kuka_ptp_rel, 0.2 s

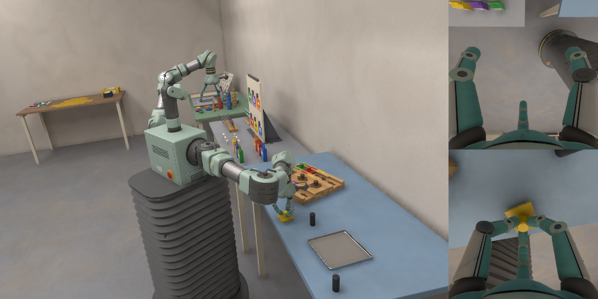R joints 90 102 -99 136 -127 101 -13, 238 -449 857, 0 0 -100, -96 -27 0, 16, tips 0 -16 146, 14 8 146, -14 8 146. L joints 140 36 -123 68 -103 134 -114, 502 316 1216, 0 0 -100, 0 -100 0, 142, tips 0 82 147, 71 -41 147, -71 -41 147. Torso joints 306. Base. Camera -664 -1255 1648, 56 74 -37, 76 -64 -11

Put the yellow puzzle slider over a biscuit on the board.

R: PTP_REL {A1 1.37, A2 -0.20, A3 5.14, A4 -0.21, A5 1.51, A6 5.97, A7 0.95}
R: GRIP(1.9)
